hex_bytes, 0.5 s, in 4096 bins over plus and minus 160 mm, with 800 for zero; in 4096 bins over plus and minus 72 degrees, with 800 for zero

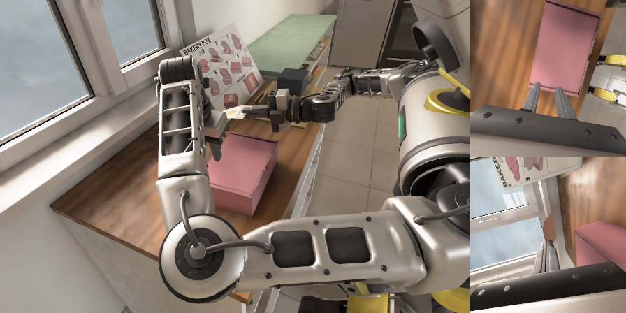R 16 372 668, -95 14 29, 13 99 -4, 0. L -77 363 468, 10 97 24, 92 0 -39, 30. Base. Camera 525, -3 63 78, 100 5 0

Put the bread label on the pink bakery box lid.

3248D05A17FF7F07FCFF6800800800800800800BAC800800800
